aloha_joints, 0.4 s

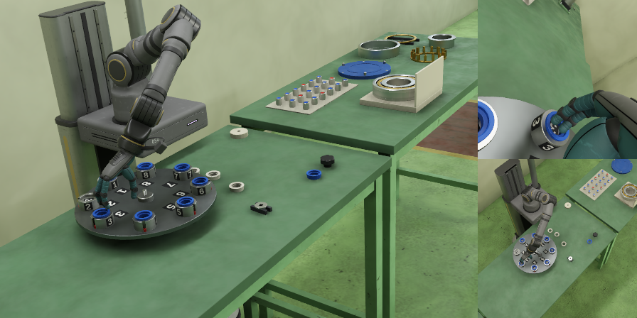R joints -9 56 -61 98 18 36 64, 382 -356 101, 0 0 -100, -33 -95 0, 56, tips 13 5 104, 20 74 105, 6 74 105. Torso joints 591. Base. Camera 1504 -1183 783, -61 68 -41, 77 63 -9
[-0.158, 0.984, -1.062, 1.719, 0.317, 0.636, 1.113, 0.70, 0.013, 0.005, 0.104, 0.020, 0.074, 0.105, 0.006, 0.074, 0.105, 0.591, 0.000, 0.000, 0.000]

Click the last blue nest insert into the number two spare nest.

[-0.511, 0.910, -1.087, 1.878, 0.266, 0.589, 1.159, 0.72, 0.013, 0.004, 0.104, 0.020, 0.074, 0.105, 0.006, 0.074, 0.105, 0.591, 0.000, 0.000, 0.000]
